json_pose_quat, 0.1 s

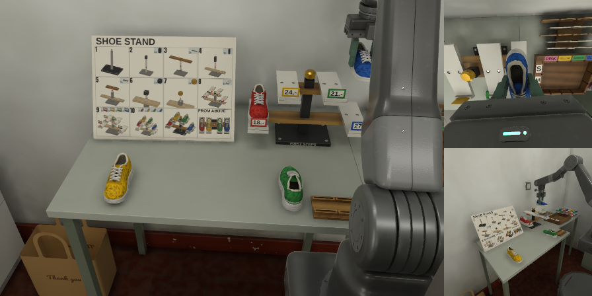R 684 -90 243, 0 0 -100, 4 -100 0, 40. Base. Camera -324 223 687, 80 5 -60, 6 -100 0
{"arm": {"position": [0.684, -0.090, 0.243], "rotation": [0.000, -1.000, -0.021, 0.002], "gripper": 0.040}, "base": [0.000, 0.000, 0.000]}

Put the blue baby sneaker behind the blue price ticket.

{"arm": {"position": [0.688, -0.094, 0.206], "rotation": [0.001, -1.000, 0.005, -0.003], "gripper": 0.036}}
